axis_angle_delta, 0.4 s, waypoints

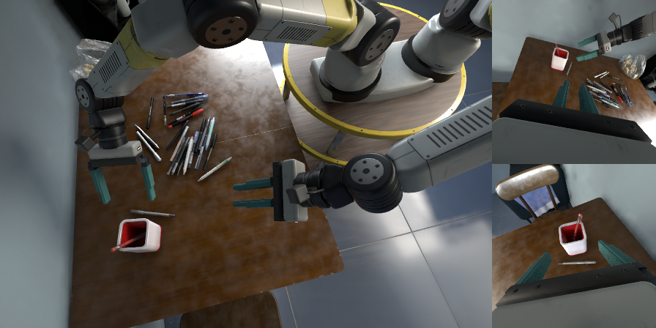R 283 -812 898, 70 -12 -71, -17 -98 0, 110. L 381 -527 1001, -28 -77 -57, -96 24 15, 24. Camera 530 -534 1518, -39 6 -92, 23 97 -3

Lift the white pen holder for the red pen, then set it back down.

right position: -1.3 0.2 1.8; rotation: 0.69 -0.11 0.71 0.3
left position: 0.0 0.0 0.0
